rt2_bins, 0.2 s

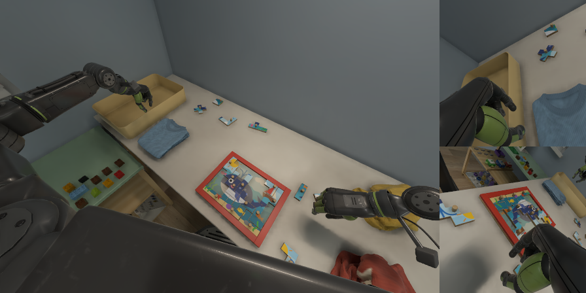R 271 -283 91, 1 1 -100, 3 100 1, 14, tips 15 26 124, 15 68 126, 7 44 74, -10 40 66, -22 39 59. L 542 471 167, -1 1 -100, -100 6 1, 15, tips 15 -26 125, 15 -67 126, 6 -44 74, -10 -40 66, -22 -39 59. Base. Camera 91 16 605, 57 14 -81, 24 -97 0

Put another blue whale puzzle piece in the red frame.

0 128 128 128 128 128 128 217 128 128 128 128 128 128 128 128 128 128 128 128 128 128 128 128 128 128 128 128 128 216 128 128 128 128 128 128 128 128 128 128 128 128 128 128 128 132 151 108
